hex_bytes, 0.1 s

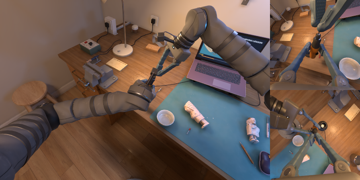R 107 420 460, -42 91 3, -23 -14 96, 1. L 67 509 463, 22 59 78, 78 37 -51, 31. Camera 663, 0 76 65, 100 0 0

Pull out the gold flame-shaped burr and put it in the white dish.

7FD7F37DD800800800FFF800800800800800800FF0
